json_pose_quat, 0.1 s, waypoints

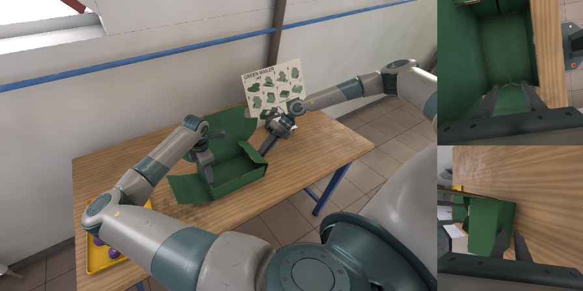R 586 -136 57, 1 64 -77, -1 -77 -64, 21. L 591 142 85, 1 -8 -100, -100 2 -1, 63. Base. Camera 91 336 762, 64 -33 -70, -48 -88 -3
{"right": {"position": [0.586, -0.136, 0.057], "rotation": [0.342, -0.940, 0.006, -0.003], "gripper": 0.021}, "left": {"position": [0.591, 0.142, 0.085], "rotation": [0.025, 0.698, -0.715, 0.033], "gripper": 0.063}, "base": [0.000, 0.000, 0.000]}

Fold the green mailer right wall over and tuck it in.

{"right": {"position": [0.586, -0.166, 0.049], "rotation": [0.347, -0.938, 0.011, -0.003], "gripper": 0.014}, "left": {"position": [0.588, 0.145, 0.071], "rotation": [0.025, 0.699, -0.714, 0.022], "gripper": 0.066}}
